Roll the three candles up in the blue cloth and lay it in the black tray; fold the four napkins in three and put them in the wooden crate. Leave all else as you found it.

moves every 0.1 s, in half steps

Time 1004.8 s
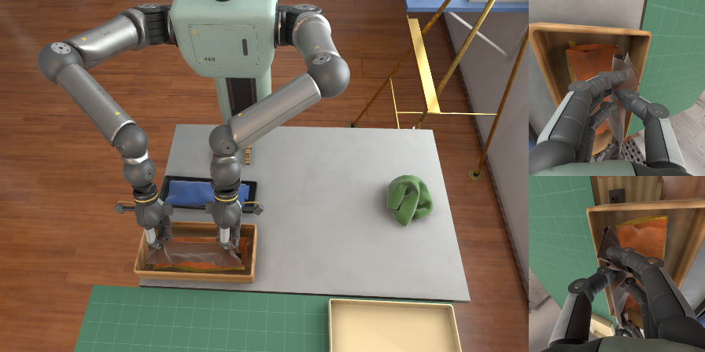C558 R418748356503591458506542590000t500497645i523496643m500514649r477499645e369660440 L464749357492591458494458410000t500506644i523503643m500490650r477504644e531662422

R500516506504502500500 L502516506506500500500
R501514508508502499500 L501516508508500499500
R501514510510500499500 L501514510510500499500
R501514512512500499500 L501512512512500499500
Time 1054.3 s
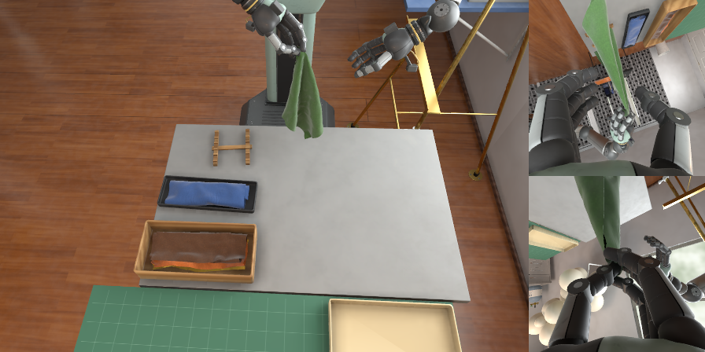C558 R515671457567568471551485585000t500497644i523492643m500510650r477495643e419640538 L558689457417554486491463407052t500535645i523466647m500466647r477466647e644667540

R486494501520522496500m500481492 L496522498507500509500m500501500
R488494503520522494500 L494520500507500509500i500502500m500501500r500502500
R486496503520524494500 L492520499507500511500m500501500
R486496503520524494500 L492522499509500511500t500499500m500502500
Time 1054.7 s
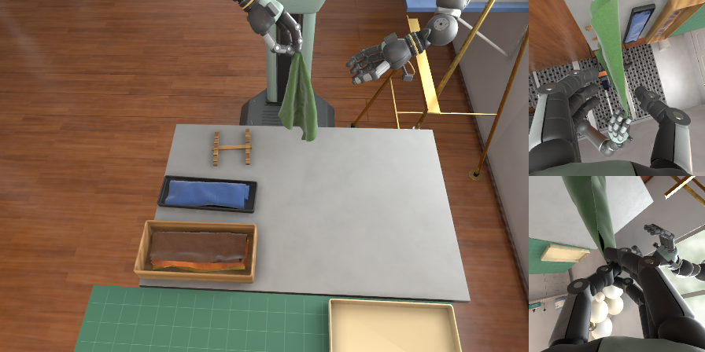C558 R512671457564570470564471571000t500497644i523492643m500510650r477495643e419640538 L556694457413548489494468405050t500535645i523467647m500467647r477468647e645672539

R486494503520524494500 L492522499507500511500t500496500i500502500r500501500
R486494503518522495500 L492522499507500509500t500498500i500501500r500501500
R488494503518522495500 L490522499507500509500
R486494501518524495500 L488522499507500511500i500501500m500501500r500501500
